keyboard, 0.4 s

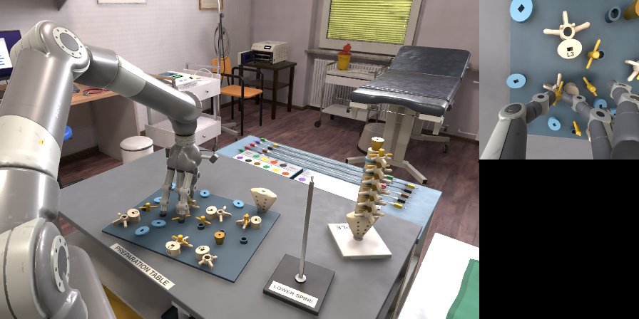R -158 567 918, -1 100 -5, -31 -5 -95, 8, tips 0 -18 175, 30 95 176, 0 13 177, -30 95 177. Base. Camera 1405, 0 43 90, 100 -1 0

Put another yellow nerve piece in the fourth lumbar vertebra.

> f2 s1 z8 thumb 0 -8 2 middle 0 10 2
